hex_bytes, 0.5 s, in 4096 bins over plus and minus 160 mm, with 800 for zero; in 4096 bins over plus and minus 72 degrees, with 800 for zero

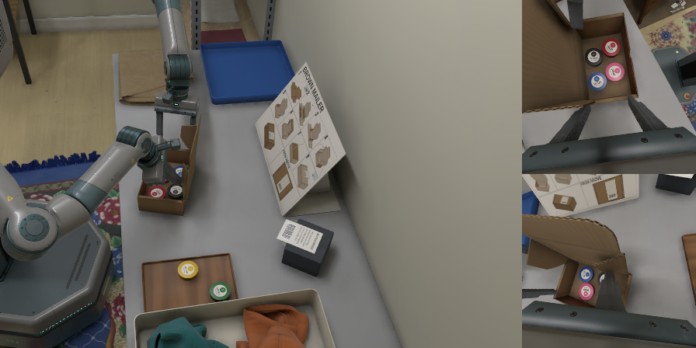R -142 1201 1039, 35 88 31, 4 32 -95, 0. L -164 1237 1221, -2 96 -27, -100 0 9, 88. Base. Camera 2092, 7 74 67, 100 -9 0

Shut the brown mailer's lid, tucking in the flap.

6B95D957D73D74B4A4C3F8058027FF8008008004F1800800800
